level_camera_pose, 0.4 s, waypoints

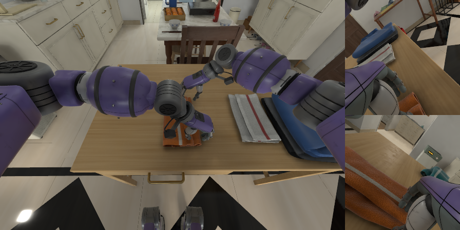R 78 413 392, -6 100 0, -100 -6 -1, 38, tips 15 21 125, 21 73 126, 4 74 126, -13 74 122. L 91 416 194, -2 100 0, -100 -2 -2, 40, tips 15 -20 124, 21 -74 125, 4 -75 125, -12 -75 122. Base. Head 0 54. Camera 1214, 0 81 58, 100 0 0
R520603348494600500400494499038t500500500i500500500m500500500r500500500 L523604299498600500400498498040t500500500i500500500m500500500r500500500 B500500500 E500500

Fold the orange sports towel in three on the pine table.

R529601348496600500400496499045t500495500i500504500m500504500r500504500 L532602299501600500400500498046t500503500i500497500m500497500r500497500
